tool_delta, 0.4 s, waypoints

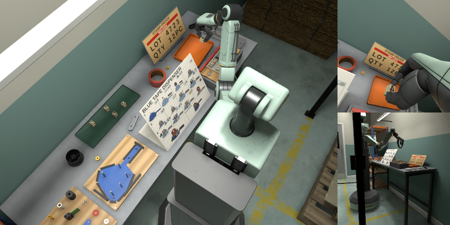R 151 1148 1100, -2 100 1, -68 -2 73, 7, tips 20 37 148, 21 73 150, 8 54 76, -14 51 68. Base. Camera 2296, -2 87 50, 100 2 0

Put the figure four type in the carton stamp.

R423464577500499487493t502512497i502487496m500500500r500500500 B500500500
